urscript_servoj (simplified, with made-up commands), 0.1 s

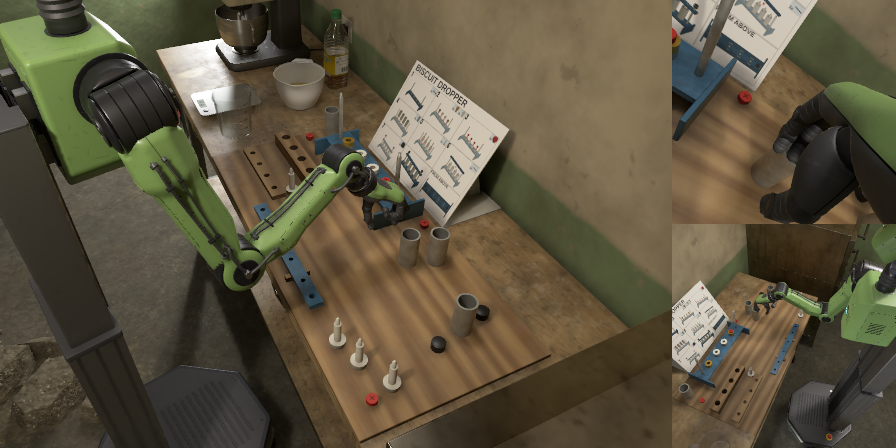R joints 11 11 108 -83 16, 528 -244 141, -1 -3 -100, 97 -26 0, 40, tips 15 19 125, 24 74 126, 7 74 125, -10 41 66. Torso joints 887. Base. Camera -130 -925 969, 46 59 -66, 79 -61 0
servoj([0.1885, 0.1988, 1.8794, -1.4496, 0.2776])
rq_move(149)
set_thumb([0.015, 0.019, 0.125])
set_index([0.024, 0.074, 0.126])
set_middle([0.007, 0.074, 0.125])
set_ring([-0.010, 0.041, 0.066])
set_torso([0.887])
set_base([0.000, 0.000, 0.0000])

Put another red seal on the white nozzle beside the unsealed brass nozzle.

servoj([0.1774, 0.2741, 1.8668, -1.4557, 0.4083])
rq_move(148)
set_middle([0.007, 0.074, 0.126])
set_ring([-0.010, 0.040, 0.066])
set_base([0.000, 0.000, -0.0003])
